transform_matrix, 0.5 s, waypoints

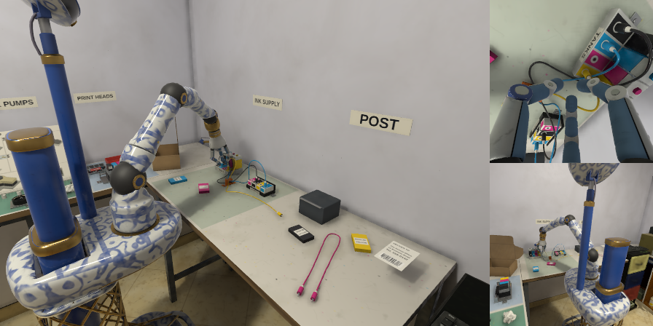R 592 262 95, 25 0 -97, 97 1 25, 21, tips 0 -21 146, 15 9 146, -15 9 147. Base. Camera -145 -893 602, 57 74 -36, 79 -61 0
matrix: -0.009 0.968 0.249 0.592 1.000 0.010 -0.002 0.262 -0.005 0.249 -0.968 0.095; gripper: 0.021; thumb: 0.000 -0.021 0.146; index: 0.015 0.009 0.146; middle: -0.015 0.009 0.147
base: 0.000 0.000 0.000

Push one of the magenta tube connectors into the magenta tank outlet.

matrix: -0.128 0.991 0.049 0.538 0.990 0.131 -0.057 0.089 -0.062 0.041 -0.997 0.100; gripper: 0.022; middle: -0.015 0.009 0.146
